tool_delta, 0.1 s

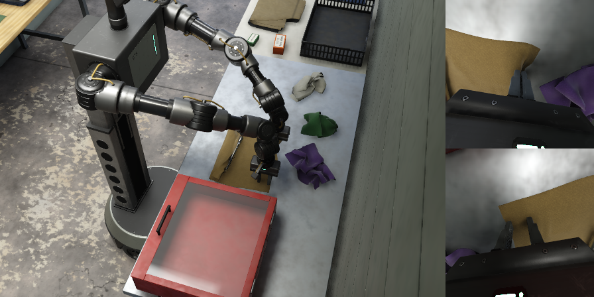R 129 1528 1097, 0 100 0, -95 -1 30, 30. L 184 1532 1279, 0 100 -1, 95 -1 -31, 2. Base. Camera 1545, -2 77 64, 100 3 0

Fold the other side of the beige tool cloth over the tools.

R500499504500500500500 L500499502500500500499 B500500500
